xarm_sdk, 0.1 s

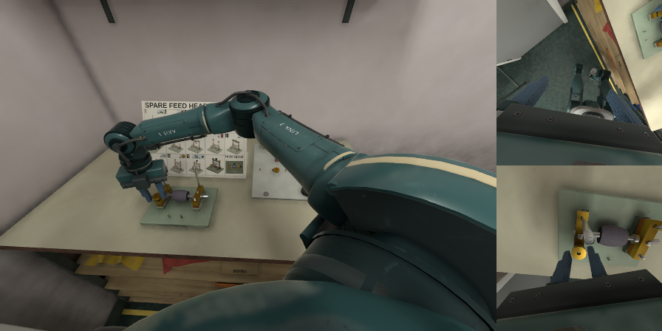R 537 -68 921, -1 1 -100, -42 -91 0, 31. L 305 177 1164, 0 0 -100, 0 -100 0, 110. Base. Head -42 40. Camera 92 -57 1329, 57 -51 -64, -67 -74 0
right.set_servo_cartesian([537.0, -68.0, 920.6, -179.8, 0.6, -25.1])
right.set_gripper_position(237)
left.set_servo_cartesian([305.1, 177.5, 1164.5, 179.9, 0.0, 0.1])
left.set_gripper_position(850)
base.move(0.0, 0.0, 0.0)
head.move(-42.1, 39.9)

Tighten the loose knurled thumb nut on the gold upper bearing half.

right.set_servo_cartesian([536.4, -70.2, 920.6, -179.4, 0.4, 1.9])
left.set_servo_cartesian([305.0, 177.3, 1164.5, 179.9, 0.0, 0.1])
head.move(-42.0, 40.0)
